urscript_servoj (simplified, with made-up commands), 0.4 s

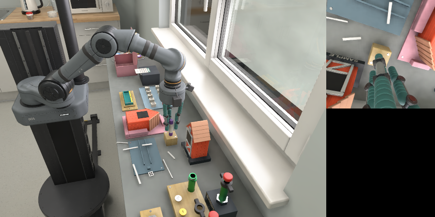R joints -45 -27 43 71 -22 79 79, 302 539 918, 0 0 -100, -48 -88 0, 30. Torso joints 710. Camera 1037 318 1557, -79 20 -58, 24 97 1
servoj([-0.7905, -0.4797, 0.7481, 1.2323, -0.3866, 1.3763, 1.3835])
rq_move(195)
set_torso([0.710])

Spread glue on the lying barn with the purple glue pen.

servoj([-0.7917, -0.4799, 0.7545, 1.2317, -0.3857, 1.3714, 1.3860])
rq_move(238)
